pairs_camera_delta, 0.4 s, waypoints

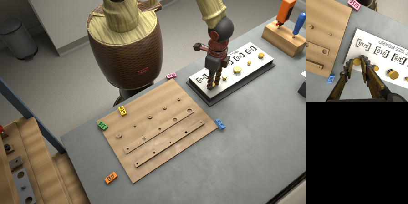R 248 -79 1033, 9 57 81, 54 -71 44, 26. Base. Camera 891, -9 -57 -81

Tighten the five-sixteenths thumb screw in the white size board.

position x=+0 y=-1 z=+1 rotation rx=+5.1 ry=+30.7 rz=+43.5 grip=-26 | base forward=+0 left=+0 turn_left=+0.0
